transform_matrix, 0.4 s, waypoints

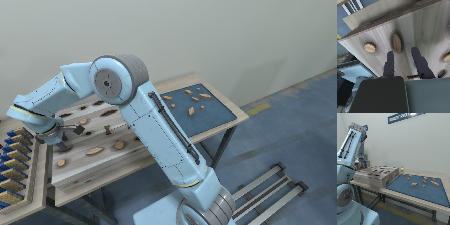R 474 366 134, 0 1 -100, 100 -10 0, 36. Base. Camera 12 148 629, 63 -32 -71, -45 -89 0
matrix: 0.097 0.995 0.004 0.474 0.995 -0.097 0.006 0.366 0.006 0.004 -1.000 0.134; gripper: 0.036
base: 0.000 0.000 0.000

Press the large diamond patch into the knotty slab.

matrix: 0.010 1.000 0.002 0.478 1.000 -0.010 0.011 0.207 0.011 0.002 -1.000 0.146; gripper: 0.045
